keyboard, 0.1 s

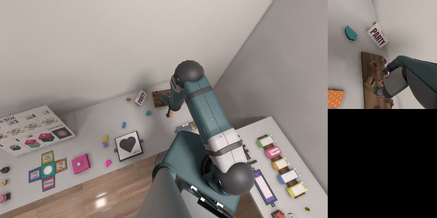R 26 922 427, 25 93 27, -74 0 67, 21, tips 15 21 124, 15 72 125, 6 44 74. Base. Head 31 69. Camera 984, 0 93 36, 100 0 0

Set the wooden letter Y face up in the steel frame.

> f6 w1
